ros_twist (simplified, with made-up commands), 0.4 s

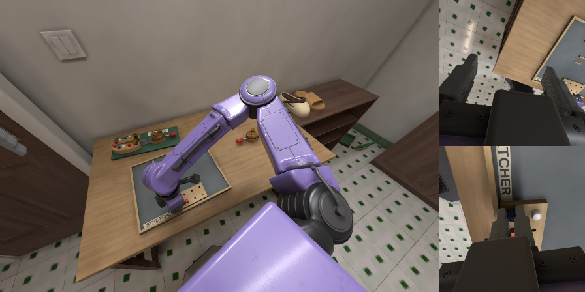R 361 -52 36, 0 0 -100, 100 -6 0, 12. L 600 240 316, 0 0 -100, 0 -100 0, 94. Base. Head -39 49. Camera 111 -49 593, 51 -42 -75, -63 -78 0

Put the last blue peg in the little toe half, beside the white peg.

right_twist: {linear: {x: 0.001, y: -0.085, z: 0.120}, angular: {x: 0.00, y: 0.00, z: 0.02}}
right_gripper: {position: 0.000}
left_twist: {linear: {x: 0.000, y: 0.000, z: 0.000}, angular: {x: 0.00, y: 0.00, z: 0.00}}
left_gripper: {position: 0.094}
cmd_vel: {linear: {x: 0.000, y: 0.000}, angular: {z: 0.000}}
head: {pan: 0.00, tilt: 0.00}
